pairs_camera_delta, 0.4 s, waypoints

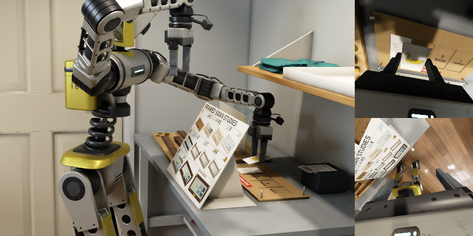R 8 -141 1516, -3 98 20, -30 18 -94, 110. L 301 142 1946, -8 98 19, 25 20 -95, 63. Base. Camera 600, 3 -98 -20

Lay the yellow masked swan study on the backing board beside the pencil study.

R: position x=-1 y=+0 z=+0 | L: position x=+2 y=+19 z=-27 rotation rx=-1.4 ry=-1.1 rz=+5.4 grip=-4 | base forward=+0 left=+0 turn_left=+0.0
